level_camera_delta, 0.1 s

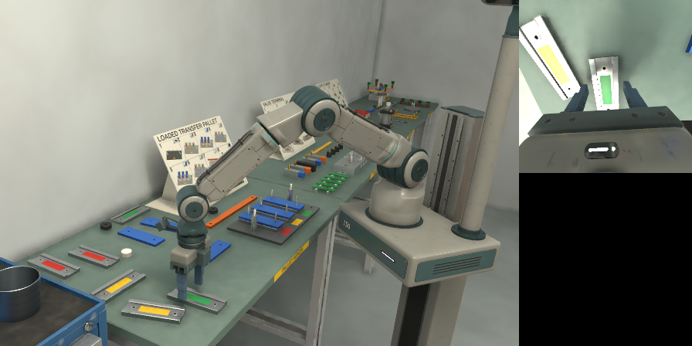R -126 656 1001, 0 100 1, 40 -1 92, 65. Base. Camera 691, 2 33 94, 100 -7 0

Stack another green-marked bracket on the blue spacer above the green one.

R500517500500500500500 B500500500
